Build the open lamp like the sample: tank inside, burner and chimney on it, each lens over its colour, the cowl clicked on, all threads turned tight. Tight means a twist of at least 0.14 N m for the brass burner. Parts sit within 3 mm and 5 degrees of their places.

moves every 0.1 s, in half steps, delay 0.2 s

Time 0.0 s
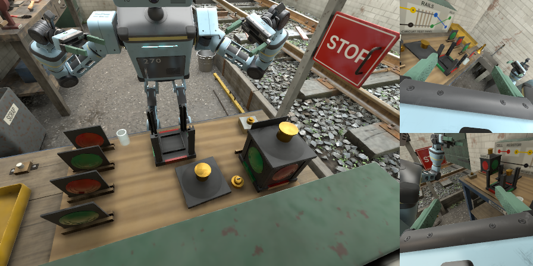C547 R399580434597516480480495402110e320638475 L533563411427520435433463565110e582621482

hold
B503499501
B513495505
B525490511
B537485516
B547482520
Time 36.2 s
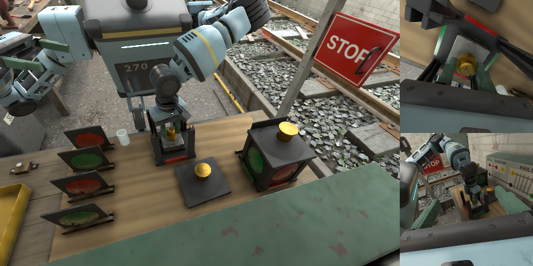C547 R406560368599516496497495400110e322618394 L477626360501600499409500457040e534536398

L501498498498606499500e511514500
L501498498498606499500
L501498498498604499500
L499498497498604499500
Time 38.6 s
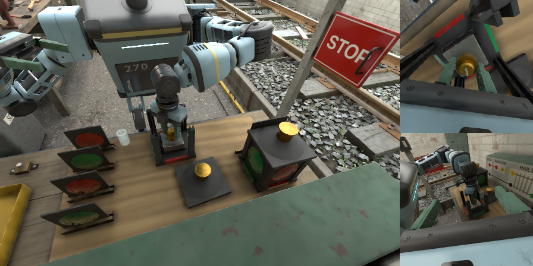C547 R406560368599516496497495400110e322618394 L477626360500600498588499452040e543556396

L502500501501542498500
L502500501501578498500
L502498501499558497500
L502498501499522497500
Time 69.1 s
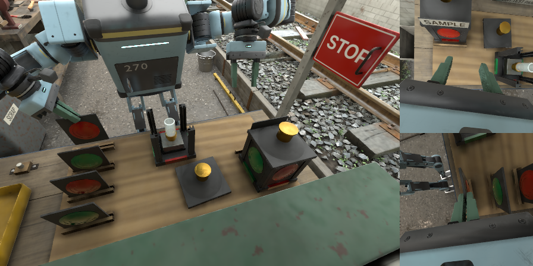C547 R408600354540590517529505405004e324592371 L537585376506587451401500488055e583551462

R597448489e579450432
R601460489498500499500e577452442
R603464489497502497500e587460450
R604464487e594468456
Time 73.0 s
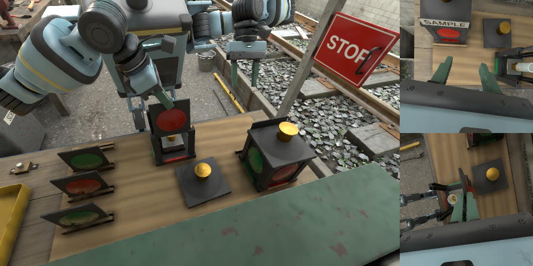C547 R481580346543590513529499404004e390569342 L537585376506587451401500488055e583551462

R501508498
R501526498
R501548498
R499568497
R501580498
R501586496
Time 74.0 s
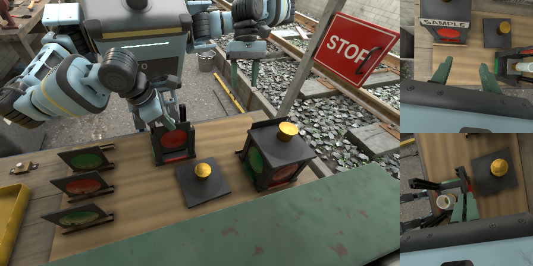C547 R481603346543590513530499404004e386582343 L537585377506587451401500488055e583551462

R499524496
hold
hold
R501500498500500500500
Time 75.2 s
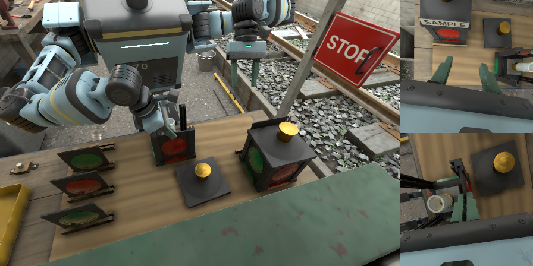C547 R481610346542590512530499404004e385586344 L537585376506587451401500488055e583551462

hold
hold
hold
hold
R500500500500500500520
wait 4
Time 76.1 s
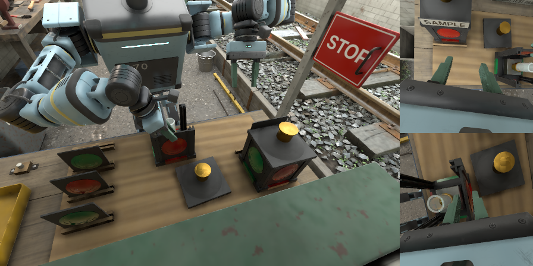C547 R481610346542590512530499404024e385586344 L537585376506587451401500488055e583551462

hold
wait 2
R502500501
hold
hold
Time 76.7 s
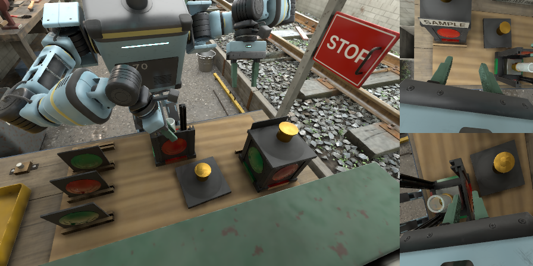C547 R481610346542590512530499404024e385586344 L537585376506587451401500488055e583551462

R499484497
R494466494
R472458482500502500500
R445464468
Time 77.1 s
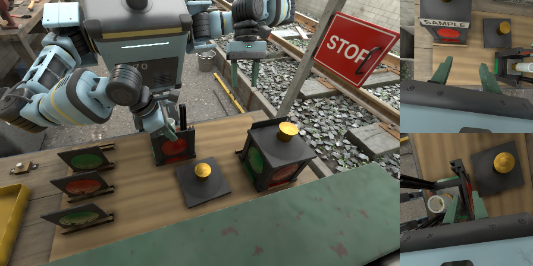C547 R481609346542590512530499404024e385585344 L537585376506587451401500488055e583551462

R422476458503500499500
R409490451503500497503
R406496448
R404496447503500499500
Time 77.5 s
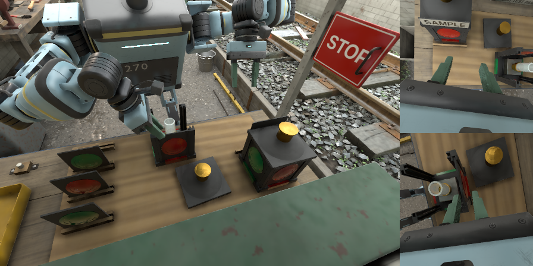C547 R473602341543590512529499404024e376582343 L537585376506587451401500488055e583551462

R405498450
R404498447503500499500
R404498447
R404498447502500501503
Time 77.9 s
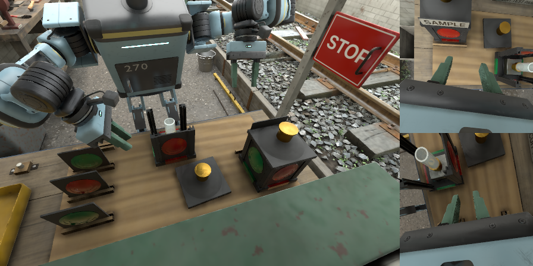C547 R450601328544589514529501404027e360583346 L537585376506587451401500488055e583551462

R405498450503500499500
R405500450503502499500
R413508453
R425520459502500501500
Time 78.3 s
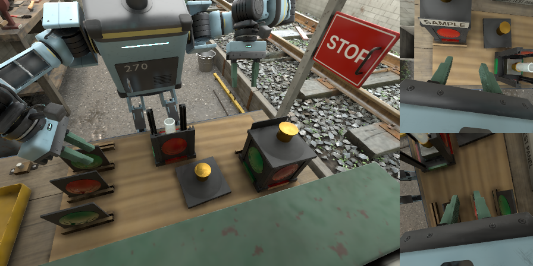C547 R431600318545588515529502404030e347582351 L537585376506587451401500488055e583551462

R457530477
R488534492502500501500
R501524498
hold
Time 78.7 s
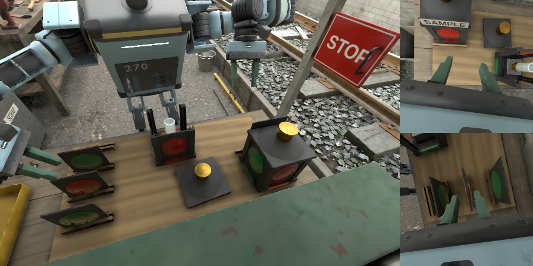C547 R414603309545588517528504404030e341583354 L537585376506587451401500488055e583551462

hold
R509508503
R517518506500498500500
R518526508
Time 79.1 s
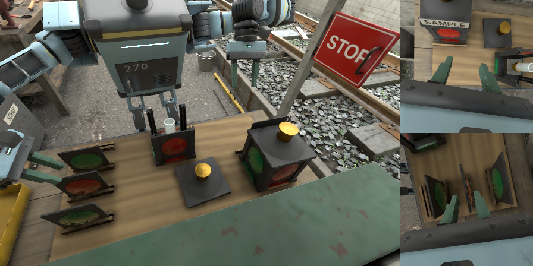C547 R414607309545588517528504404030e341584355 L537585376506587451401500488055e583551462

R516528508
R517528506 L500500500
R513524505
R508514503
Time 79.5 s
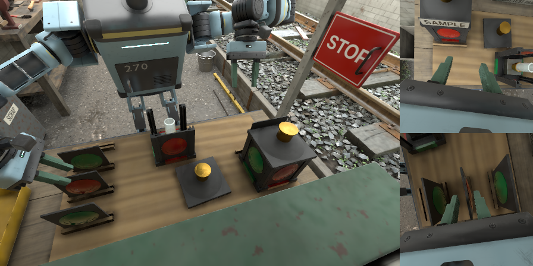C547 R417611310545588518529504404030e342586355 L537585376506587451401500488055e583551462

hold
hold
R500500500500500500470
hold
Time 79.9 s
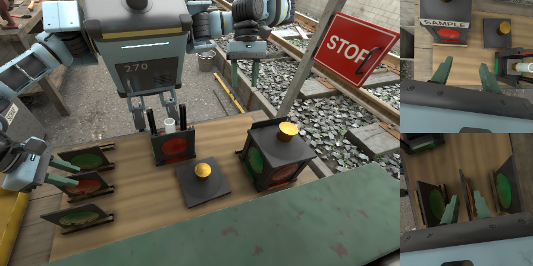C547 R419615311545587518529504404030e343588355 L537585376506587451401500488055e583551462

hold
hold
hold
hold
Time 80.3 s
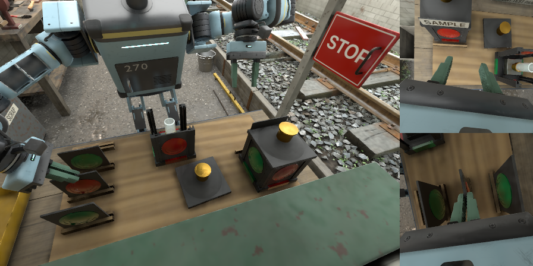C547 R419615311545587518529504404005e343588355 L537585376506587451401500488055e583551462

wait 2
R500480500
R500458500
R503434503e503468492
R507422509
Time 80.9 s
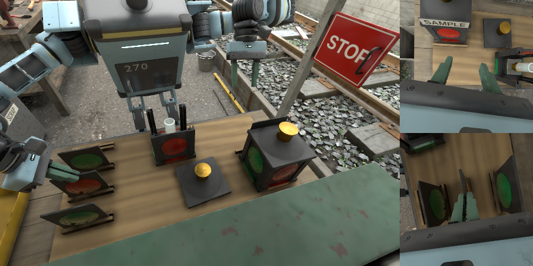C547 R419614311545588518529505404004e343587354 L537585376506587451401500488055e583551462

R517410523499500497500
R531412538
R543422553
R552436563
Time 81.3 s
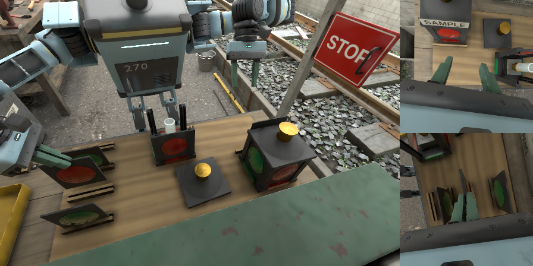C547 R421598313546587517529504404004e344580352 L537585376506587451401500488055e583551462

R559448569498500499500
R561458574
R563466579
R566472578
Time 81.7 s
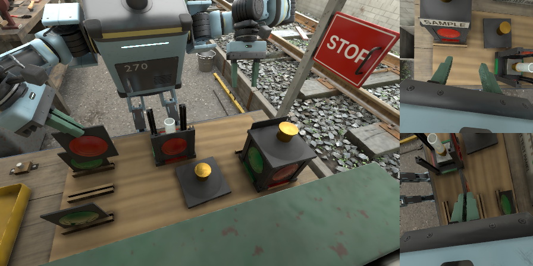C547 R432583326546587516529503404004e349575350 L537585376506587451401500488055e583551462

R568476579498500499500
R565478580
R565478582e550474485
R565480580
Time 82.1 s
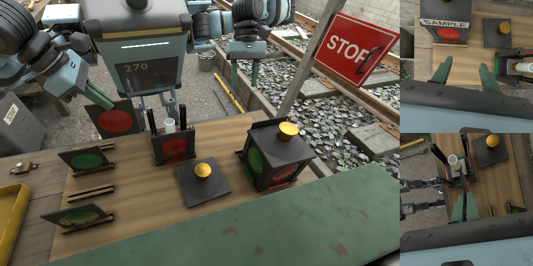C547 R444578341546587516529502404004e357572346 L537585376506587451401500488055e583551462

R567482581
R567486581499500497500
R561492574
R555498568
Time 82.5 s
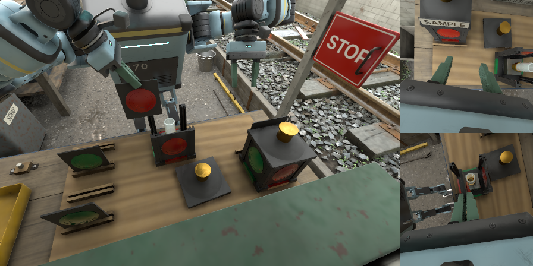C547 R460573361546588515529501404004e370566343 L537585376506587451401500488055e583551462

R537512545500500500500
R520524522
R506518506
R501506503
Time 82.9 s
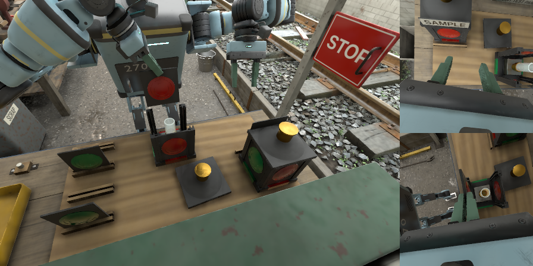C547 R471573375547587514528500404004e383563342 L537585376506587451401500488055e583551462

hold
hold
R498500499
R498504499
R499508502497498501500
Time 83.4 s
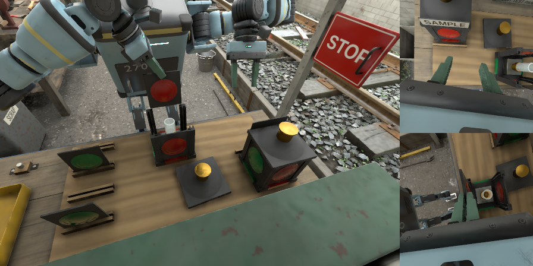C547 R472576376547587514528500404004e384564342 L537585376506587451401500488055e583551462

R499512502
R499512502497498501500
R500510500
R500510500
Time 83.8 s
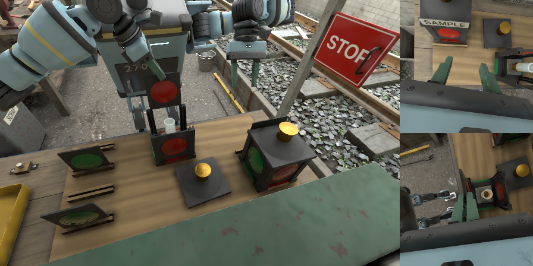C547 R472577376546588513529499404004e384565342 L537585376506587451401500488055e583551462

R500512500
hold
hold
hold
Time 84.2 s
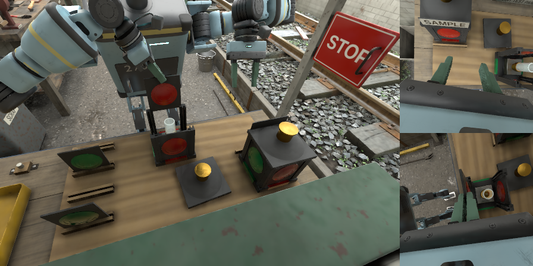C547 R472580376546588513530499405004e383566342 L537585376506587451401500488055e583551462

R501520498
R501542498
R499564497
R499576497
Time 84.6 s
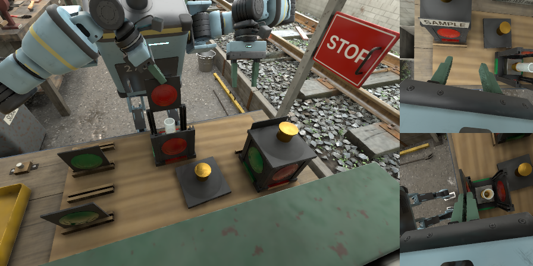C547 R472582376546588513530499404004e383568342 L537585376506587451401500488055e583551462

R501584498
R501582498
R501568498499502502500
R499550497
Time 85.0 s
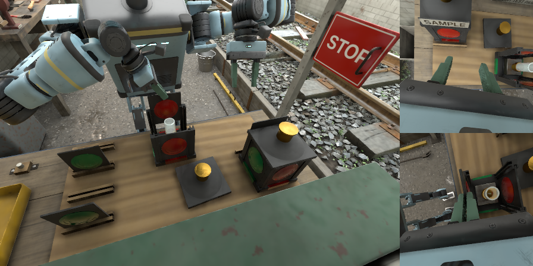C547 R472598376546588513530499405004e380578343 L537585376506587451401500488055e583551462

R499534497500500500500
R499524497e493508502
R501514498e496500501
hold
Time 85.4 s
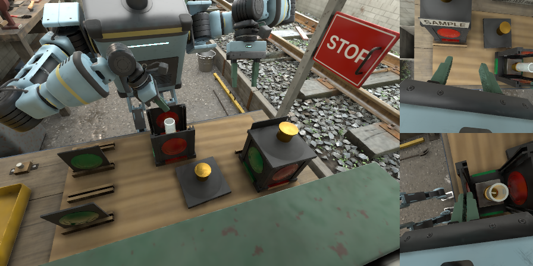C547 R472609376546588513529499404004e378585344 L537585376506587451401500488055e583551462

R501506498
hold
R501500498500500500500
hold
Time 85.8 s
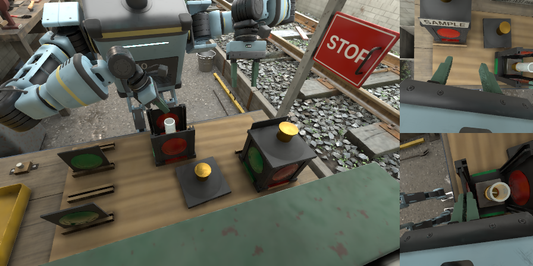C547 R472610376546588514530499404004e377585344 L537585376506587451401500488055e583551462

hold
hold
R500500500
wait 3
R500500500500500500520
hold
hold
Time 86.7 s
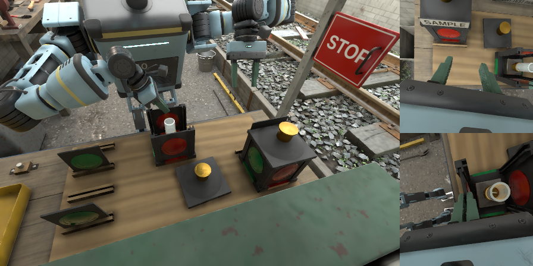C547 R472610376546588514530499404004e377585344 L537585376506587451401500488055e583551462

hold
R500500500
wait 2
R501484498499500502500
R497466497
R474458483
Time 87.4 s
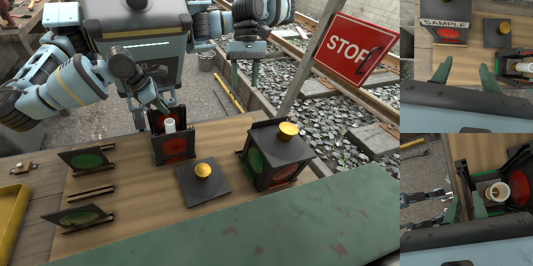C547 R472610376546588514530499404024e377585344 L537585376506587451401500488055e583551462

R447464463
R425476446502502501500
R413488440502500501503
R409494439501500503500
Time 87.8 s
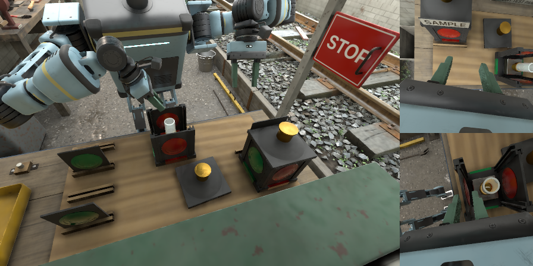C547 R466603372545588513529499404024e372581344 L538585376506587451401500488055e583551462

R409496439501500503500
R410496437
R410496437501500503500e419490539
R410496437e427486540
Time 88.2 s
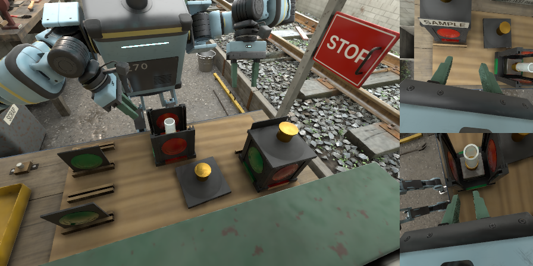C547 R447601359545588514529501404027e351581349 L537585376506587451401500488055e583551462

R410498437501500503503
R411498439
R410498437502502501500
R415508441
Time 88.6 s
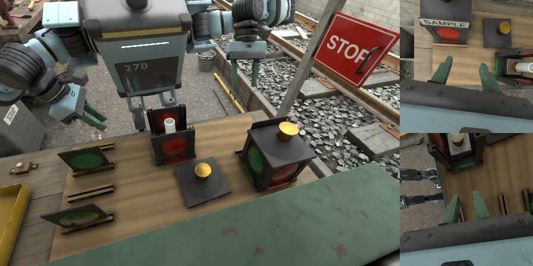C547 R428600345544589515529502404029e335579358 L537585376506587451401500488055e583551462

R429518450501500503500
R458530468
R488534487
R501524498
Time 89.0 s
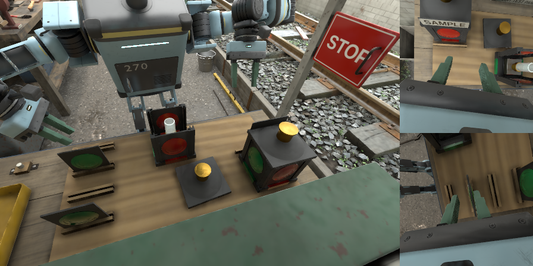C547 R410601333543589516529504404030e326578365 L537585376506587451401500488055e583551462

hold
hold
hold
R506512500502500501500
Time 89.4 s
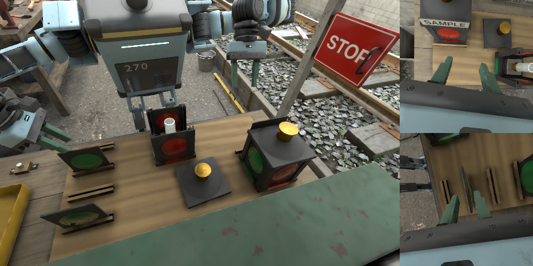C547 R408606331543589516529504404030e325579366 L537585376506587451401500488055e583551462

R510524501
R514532503503500499500
R515532505503500499500
R513530505
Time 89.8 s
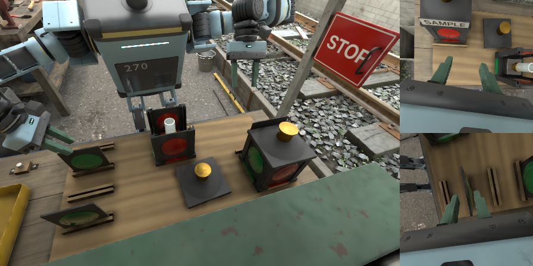C547 R409609331543589517529505404030e326580366 L537585376506587451401500488055e583551462

R511524504
R507514505
hold
hold
